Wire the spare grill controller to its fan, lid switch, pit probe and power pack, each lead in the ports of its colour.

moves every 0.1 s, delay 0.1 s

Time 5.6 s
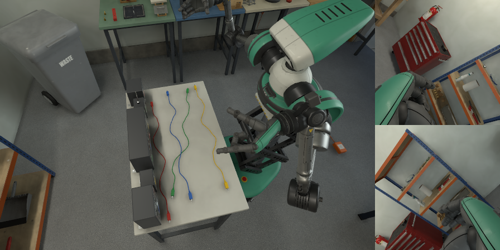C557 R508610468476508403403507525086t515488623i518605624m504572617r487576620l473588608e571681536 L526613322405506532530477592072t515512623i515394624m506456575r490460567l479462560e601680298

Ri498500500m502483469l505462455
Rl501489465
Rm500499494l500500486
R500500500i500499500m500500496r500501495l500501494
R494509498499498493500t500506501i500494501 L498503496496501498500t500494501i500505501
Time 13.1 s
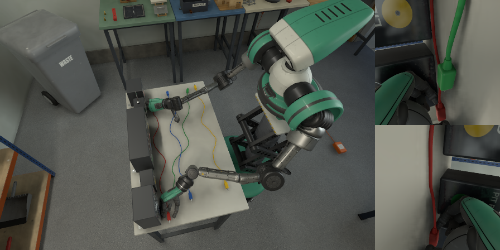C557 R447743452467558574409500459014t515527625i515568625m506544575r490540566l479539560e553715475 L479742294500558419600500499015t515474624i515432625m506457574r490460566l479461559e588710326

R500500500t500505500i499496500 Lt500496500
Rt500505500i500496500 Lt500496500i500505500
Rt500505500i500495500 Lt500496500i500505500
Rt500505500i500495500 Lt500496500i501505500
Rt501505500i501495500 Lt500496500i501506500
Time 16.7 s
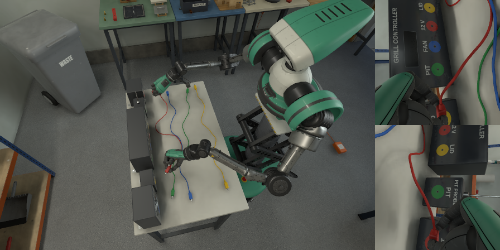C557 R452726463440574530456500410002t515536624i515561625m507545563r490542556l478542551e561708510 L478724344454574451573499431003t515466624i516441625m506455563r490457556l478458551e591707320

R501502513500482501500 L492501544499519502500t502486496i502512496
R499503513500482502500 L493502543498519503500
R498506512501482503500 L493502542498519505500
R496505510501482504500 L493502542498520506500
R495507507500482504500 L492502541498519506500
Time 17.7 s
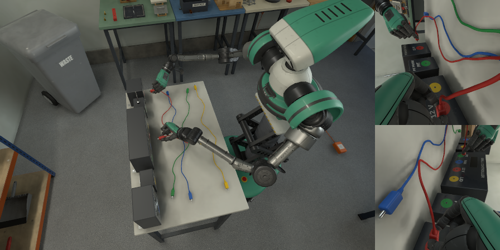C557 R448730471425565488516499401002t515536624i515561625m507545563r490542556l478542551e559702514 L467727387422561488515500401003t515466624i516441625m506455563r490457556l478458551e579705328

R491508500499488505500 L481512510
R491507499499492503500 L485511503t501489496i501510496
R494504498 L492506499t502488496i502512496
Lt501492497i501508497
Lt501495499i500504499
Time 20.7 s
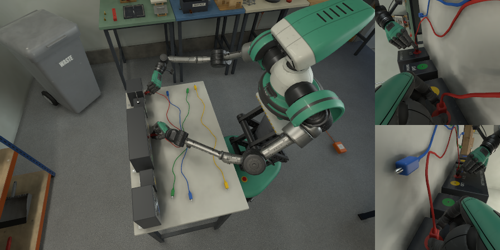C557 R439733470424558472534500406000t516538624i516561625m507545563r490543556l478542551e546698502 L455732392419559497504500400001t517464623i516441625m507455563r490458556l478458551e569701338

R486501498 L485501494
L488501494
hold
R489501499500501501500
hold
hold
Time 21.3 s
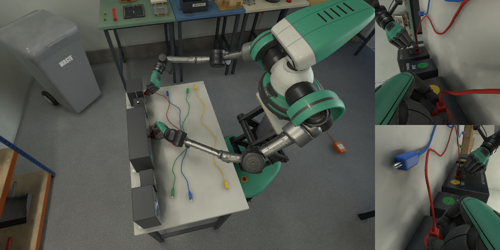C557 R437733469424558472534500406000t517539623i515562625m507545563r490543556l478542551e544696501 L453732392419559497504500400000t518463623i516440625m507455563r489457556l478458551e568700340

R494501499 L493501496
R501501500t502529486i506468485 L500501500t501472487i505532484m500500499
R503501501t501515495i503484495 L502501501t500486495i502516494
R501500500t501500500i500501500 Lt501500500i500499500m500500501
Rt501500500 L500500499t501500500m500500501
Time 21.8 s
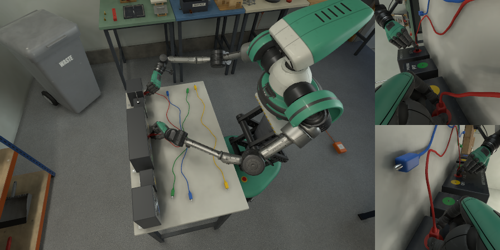C557 R438733469423558473534500406001t516538624i516562625m507545562r490543556l478542551e546698503 L454732392419559496505500400001t517464623i516440625m507455563r489457556l478458551e569701338

Rt501499499i500501499 Lt501501500i500499500
R503497500500503499500t500499499i499502500 L506494500t501502500i500499500
R509492501501506498500t501498499i500503500 L518486500t501503500i500498500
R513489502501511496500t500487500i500509500m500499505r500500503l500499501 L526482498500496498500t499510500i500491499m500502503r500501502l500501501
R513490501501515495500t499487501m500498507r500498506l500498505 L528483493500488495500t498511501i499490499m500501506r500502506l501502505
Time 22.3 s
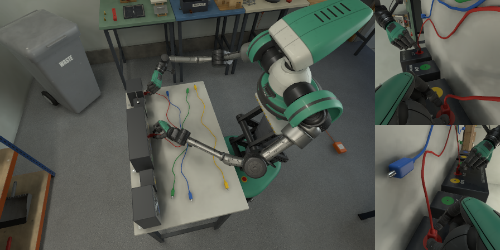C557 R440731470423560477528500404006t517535623i515566625m507545563r490543556l478542551e549700505 L458729392419559496505500400007t518467623i516435626m507455564r489457556l478458551e571702335

R511493499501517494500t498490501i500504500m500499508r500499503l500499504 L524487487501483493500t497509501i499493500m500501507r500501504l501501504
R510494499501517494500m499500506r500498505l501499506e515498519 L520490481502480493500i499499500m500500506r501503504l501502504
R510495499500518494500m499500504r500498504 L517494477502480494500m500500505r501502504l501502503
R511496499500519494500t499499500m500500503l500499504 L516496475502480494500
R511497498499519495500r500500502 L516498474502480494500r500500502
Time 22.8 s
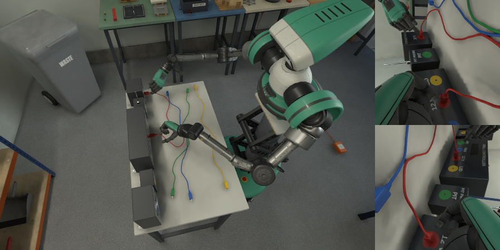C557 R446728471427568501499500400020t516522624i515572625m506543573r490540564l479539558e558701515 L470724383430567475534500406020t515478624i515428625m507457573r491461563l479462557e579705329

R511496499499518495500r500500502l500500501 L515499473503480495500r500500502l500500501
R511498498498518496500 L514500473503480496500
R510498499499519497500 L513500472502479497500r499499501l500499501
R511500498499520497500 L514500472501479497500r499499501
R511499498499520498500 L514500472501479498500l500499501
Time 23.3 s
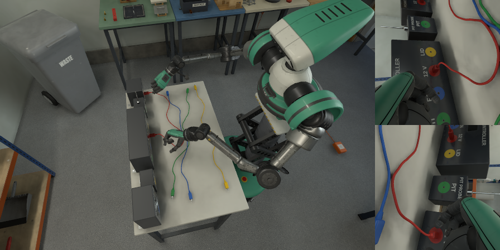C557 R451727471436573522468500405021t515522624i515572625m507543574r490540566l479539560e562701519 L477724368448574457565501424020t515478624i515428625m507457574r490460565l479462559e585709327

R511500498499519499500 L514500472501480499500
R511501498500519500500 L514500472500480500500
R511502498500519501500 L514500471499479500500
R511502497501520502500 L514501471498479501500
R510502497502520503500 L514501472497479501500
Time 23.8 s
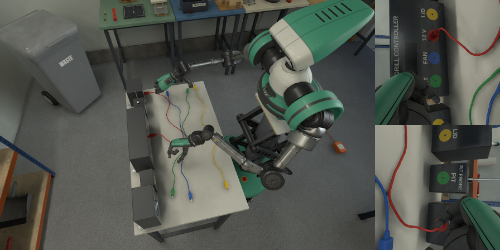C557 R457728471447574541439500421021t515522624i515572625m507543574r490540566l479539560e565707515 L485724353468575442587500451020t515478624i515428625m507457574r490460566l478461559e590712327

R510503497503519503500 L514502472495480501500
R510504498503518503500 L513503472495480501500
R510504498504518503500 L513505472494480501500
R509503498505519503500 L513506473494480501500
R509503497505519503500 L512507474493481501500
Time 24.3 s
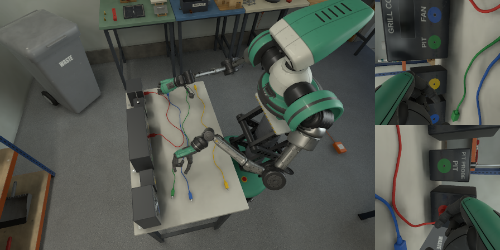C557 R463730470460570560416500445021t515522624i515572625m507543574r490540566l479539560e567715505 L493726338489570429599500485020t515478624i515428625m507457574r490460566l478461559e592714327

R509504497506518503500 L512508474492481500500
R509505497507518503500 L512510474492481499500
R509505498507517502500 L512510475493483499500
R510504498506515502500 L511511475495487499500
R508504498504511501500 L509508481496492499500
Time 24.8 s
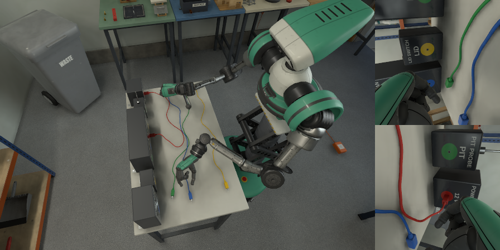C557 R468733470479561576404500473021t515522624i515572625m507543574r490540566l479539560e564719494 L499731325513561422599500516020t515478624i515428625m507457574r490460566l478461559e592715329

L505504490498496500500
R501500500
hold
hold
R499507503500499500500 L500507497
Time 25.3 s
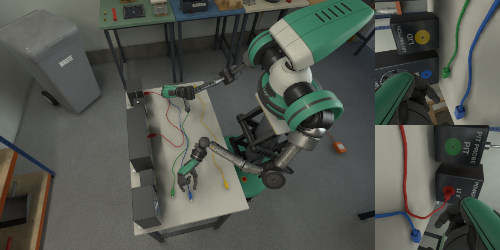C557 R470733469484559579402500480021t515522624i515572625m507543574r490540566l479539560e564719490 L501732321517559421598500521020t515478624i515428625m507457574r490460566l478461559e593715329

R498514506500498500500 L501515494
R498518508 L502519492500501500500
R499516507500499500500t500502500i500498500 L501516494t500497500i500502500e505499495
R499513505t500504500i500496500 L501512496t500495500i500504500
R499509503t500504500 L501509497t500495500
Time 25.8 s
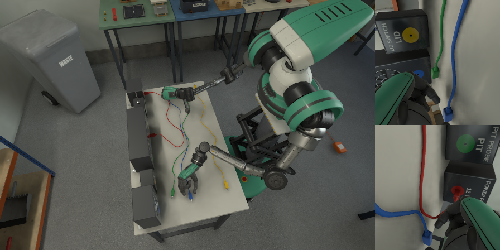C557 R469740472483559579402500479019t515523624i515571625m507543574r490540566l479539560e566720492 L502739318517559421598500521018t515476624i515429625m507457574r490460566l478461559e595715328

R500505502t500504500i500496500 L501506498t500495500i500504500
R500503502t500503500i500496500 L501503498t500496500i500504500
Rt500503500i500496500 L500501498t500496500i500504500
R500501502t500503500i500496500 Lt500496500i500504500
Rt500504500i500496500 L500500499t500496500i500504500
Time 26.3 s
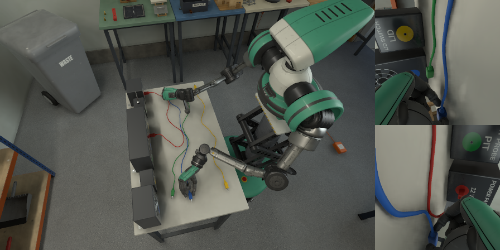C557 R469742473483559579402500478011t515528624i516565625m507543574r490540566l479539560e567720493 L502742317516559421598500520009t515470624i515435625m507457574r490460566l478461559e596715327

R500501501i500496500 L501500499t500495500i500504500
R500500501t500503500i500495500 Lt500495500i500504500
R500499501t500504500i500495500 L501499499t500495500i500505500
R500497501i500495500 L500498500t501497499i501504499
R501496500 L501496500t501492497i501509497m500500498r500500498l501500498
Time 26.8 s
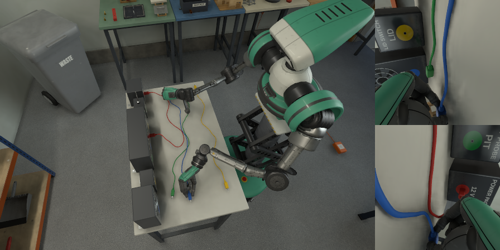C557 R469742474483559579402500478004t515532624i515560626m507543574r490540566l479539560e567720493 L502742317516559421598500520003t515465625i515438626m507457574r490460566l478461559e596715327

R502493500t501509498i502490497m500500498r500500498l500500499 L501493501i501508497m500500497r500500497
R503491500t502516495i503484494m500500497r500500497l501500497 L502490500t501494498i501505498m500500497l501500497
R503487501t502517495i503484494m500500497 L503487501m500500497r500500497
R504484501t501516495m500500497r500500497l501501497 L504484501t500494498m500500497r500500497l500500498
R505481501m500500497r500500497e497497506 L505481501m500500497l500500498
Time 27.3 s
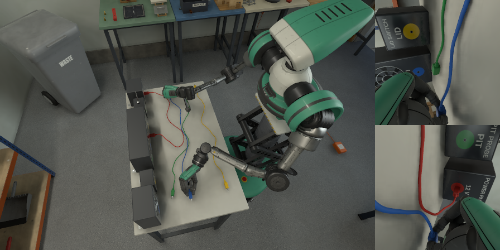C557 R470738474483559579402500478002t515533625i516558626m507543571r490540563l479539557e567720494 L503737317516559421598500520002t515465624i516439625m507457570r490460562l479461556e597715326

R505482501m500500497r500500497l500500498 L505481500m500500497r500499497l500499498
R503488501m500500497r500500497l500500498 L503488501
R501494500 L501495501m500499498l500499499
Rt502516495m500500497r500501497l500501498
Lr500499499l500499499
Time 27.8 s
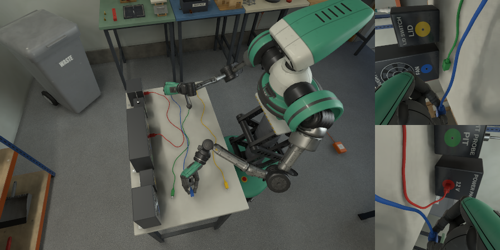C557 R472732474483559579402500478002t515533625i516558626m507544567r491540559l479540554e566719495 L505731317516559421598500520002t515465624i516439625m507456566r490459559l478460554e597714325

Rm500500497l500501498
R501496493499496500500m500501498r499501499 L501499496502503500500
R501489482496490499500 L503497490505510500500
R502485471494485498500 L505496485507515500500
R503485465493483497500m500501499r500501499 L506495483507518501500t501494498i501506498m500500499
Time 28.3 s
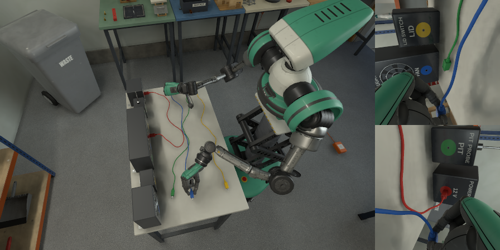C557 R471730470477562575405500470003t515533625i517558626m507545563r490541557l478541552e566719496 L505731315510562422599500512003t515465624i516439625m507455566r490458558l478459553e599713322

R503488462493482497500 L505495483508518500500t501493498i501508498r500499499l501500499
R502491462493481496500 L504495483507518500500t501491497i501509497m500500498r500499498
R502494461494481496500 L503495483507518499500t501490497i501511497l500500499
R502496460495481496500 L502495483506518499500t502488496i502512496m500500498
R502498459496481497500 L500494482505518499500t501487496i502513496
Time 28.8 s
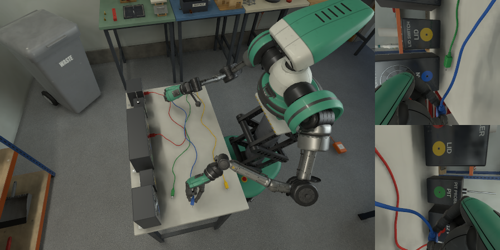C557 R472725450459571557419501441003t515533625i517558626m507545563r490542556l478541551e564719494 L506729307487571431598499481002t515465624i516439625m507455564r490457557l478459552e614706309

R501499459497480497500 L499495482505519499500r500499499l500499499
R501501459497480498500 L497496483504519499500
R501501458498480498500 L493496486503519499500
R502501458499480499500 L489497490501519499500
R502501458500480501500 L486498494501519500500
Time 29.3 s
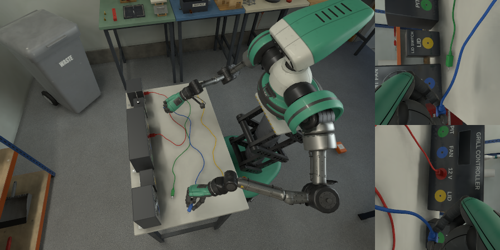C557 R472725428446575538443501418003t515533625i517558626m507545563r490542556l478541551e561718490 L503727300467575443587500450002t515464624i516440625m507455563r490457556l478458551e622692299

R502501458501480502500 L485499498500519501500
R502501458501480503500 L485500500499519501500
R501501459501480504500 L485501502498519502500
R501502460501480505500 L485502502498519503500
R501502461501481506500 L486503502497519504500
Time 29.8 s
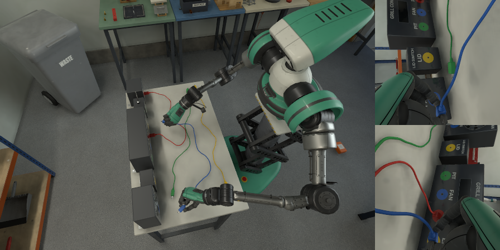C557 R472726406433572518475500403003t515533625i517558626m507545563r490542556l478541551e556716485 L495727300449573455566500425002t515464624i516440625m507455563r490457556l478458551e618687297

R501503461501481506500 L486503501497519505500
R499504461500481507500 L486505501497519506500t502490497i502511496
R496506463500481507500 L486505501497518506500t501491497i501510497
R492509466499483507500 L486505500497518507500t501495499i501505499
R487511471499487505500 L487506500497518507500m499500501r500501501l501501501
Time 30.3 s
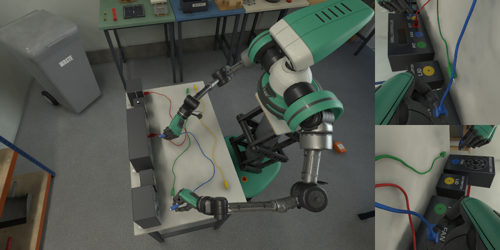C557 R470727385422563495507501400003t515533625i517558626m507545563r490542556l478541551e551712480 L487729300430566471539500408002t515465624i516439625m507455563r490457556l478458551e611692300

R485513479499492503500 L486507500498515506500i501506498
R485512488 L485507501498509504500m500500502
R489509495500499501500 L488505501499504502500
R494504499
R499501500 L499500500
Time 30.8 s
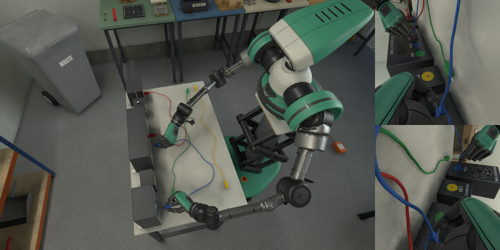C557 R464733377421560487516500401003t515533625i517558626m507545563r490542556l478541551e546708473 L480732301421559483522500402003t515465624i516439625m507456565r490458557l479459552e602697306

hold
hold
R498500499 L499501500
R495501499 L497502500
Rt503516495r500501499 L496503500500500499500
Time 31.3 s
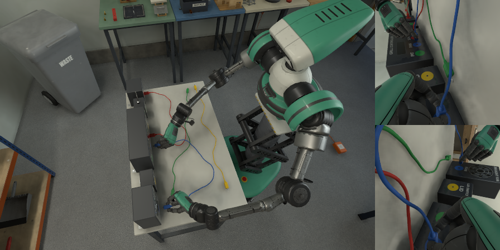C557 R463733377421559487516500401003t515533625i517558626m507545563r490542556l478541551e546708473 L480732301421559482522500402003t515465624i516439625m507455565r490458557l479459552e601698306

R498500499 L496502499
R498499499 L497501499500499499500
R497499499 L497499499
R496500500 L496499500
R496500499 L496499499
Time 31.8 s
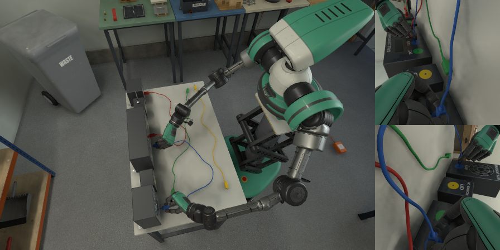C557 R461733376421559487516500401003t515533625i517558626m507545563r490543556l478541551e545707472 L478733300422560482523500403003t515465624i516439625m507455565r490458557l479459552e598697307

R496500499 L496500499
R496499499 L496500499
hold
L498500500r499500501l500500501
Lt500492498i501507498m500500499r499500500
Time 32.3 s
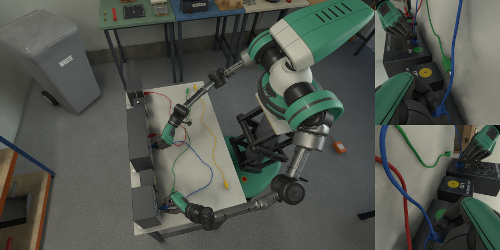C557 R460733376421559487516500401003t516533625i517558626m507545563r490543556l478541551e544706471 L476733300422560482523500403003t516465624i516439625m507455565r490458557l479459552e596697308

Lt500491497i501509497l500500499
Lt500489496i501510497r500499499
Lt500488496i502511496m500500499
Lt500487496i502513496r500499499
hold
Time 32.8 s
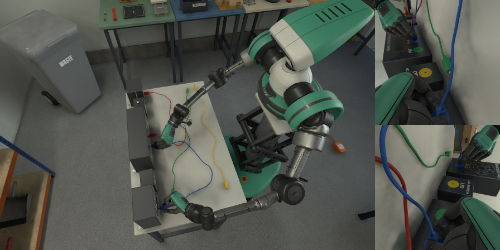C557 R460733376421559487516500401003t516533625i517558626m507545563r490543556l478541551e544706471 L476733300422560482523500403002t516465624i516440625m507455564r490457557l478459551e596697308

hold
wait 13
Rt501516495
hold
hold
hold
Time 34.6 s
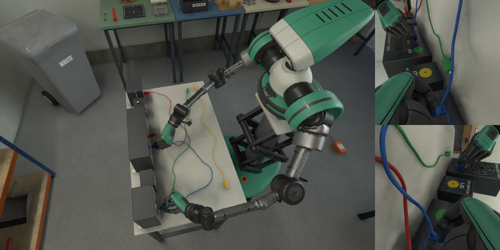C557 R460733376421559487516500401003t515533625i517558626m507545563r490543556l478541551e544706471 L476733300422560482523500403002t515465624i516440625m507456563r490457556l478459551e596697308

hold
hold
hold
hold
hold
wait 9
